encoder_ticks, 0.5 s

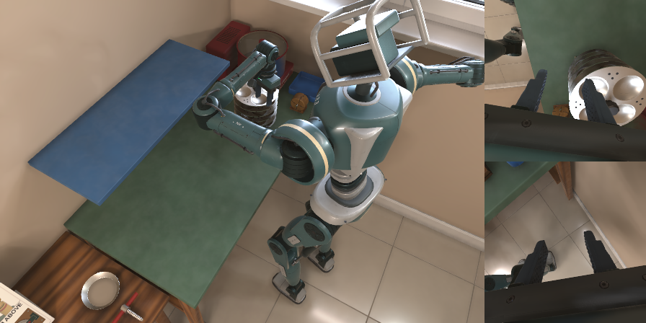R joints 99 125 -136 132 -132 47 29, 226 -443 98, 35 -4 -94, -13 -99 -1, 51. L joints 85 13 -80 100 86 -100 -7, 394 -14 280, 0 1 -100, 100 -6 0, 50. Torso joints 469. Base. Camera -276 743 1242, 43 -41 -80, -70 -72 0
3175,3470,502,3546,549,2587,2378,51,3015,2192,1135,3187,3031,909,1970,50,469,0,0,2048

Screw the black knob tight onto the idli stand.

done
